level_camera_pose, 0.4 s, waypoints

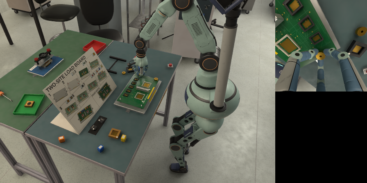R 26 938 1169, 0 100 0, -9 0 100, 19, tips 0 -17 145, 13 8 146, -18 8 145. Base. Camera 987, 0 68 73, 100 -1 0
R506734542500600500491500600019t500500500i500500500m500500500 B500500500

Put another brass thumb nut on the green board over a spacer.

R507735543500600500575500566004t500521488i473488482m525483483
